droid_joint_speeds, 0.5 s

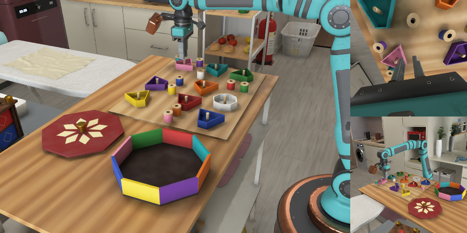R joints 9 11 84 0 85 -8, 762 -106 84, 0 0 -100, 1 100 0, 22. Base. Camera 288 1107 579, 34 -79 -52, -93 -38 -2

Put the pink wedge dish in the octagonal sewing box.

[0.09, 0.05, 0.01, 0.00, -0.07, -0.09, 0.80, 0.000, 0.000, 0.000]
